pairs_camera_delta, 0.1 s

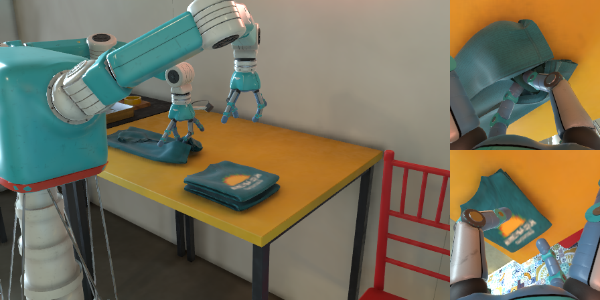R 56 -94 1228, 1 93 37, 79 21 -57, 48, tips 0 -31 123, 96 0 108, 0 30 123, -96 0 109. L -135 -30 1434, 1 93 36, 80 21 -56, 3, tips 0 6 123, 97 0 108, 0 -11 123, -102 0 103. Base. Camera 534, -1 -93 -36

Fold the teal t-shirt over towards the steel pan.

R: position x=+0 y=+0 z=+0 grip=+1 thumb thumb_x=+0 thumb_y=-1 thumb_z=+0 index index_x=+0 index_y=+0 index_z=+0 middle middle_x=+0 middle_y=+1 middle_z=+0 ring ring_x=+1 ring_y=+0 ring_z=+1 | L: position x=-3 y=-14 z=-2 rotation rx=-0.1 ry=+0.2 rz=-0.4 grip=-3 thumb thumb_x=+0 thumb_y=-3 thumb_z=-2 index index_x=+1 index_y=+0 index_z=-1 middle middle_x=+0 middle_y=+4 middle_z=-2 ring ring_x=+0 ring_y=+0 ring_z=+1
